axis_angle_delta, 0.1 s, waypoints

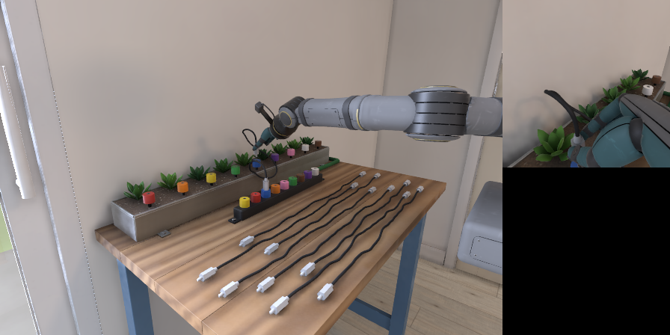R 727 100 138, 67 24 -70, 34 -94 0, 3, tips 14 29 104, 13 50 106, 6 38 52. Base. Camera 128 773 354, 65 -70 -30, -73 -68 -1

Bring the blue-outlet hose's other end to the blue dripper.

position: 0.0 0.0 -0.4; rotation: -0.53 -0.46 0.72 0.1; gripper: 0.0; thumb: 0.0 1.1 -0.4; index: 0.2 -1.1 -0.4; middle: 0.0 0.0 0.0
base: 0.0 0.0 0.0
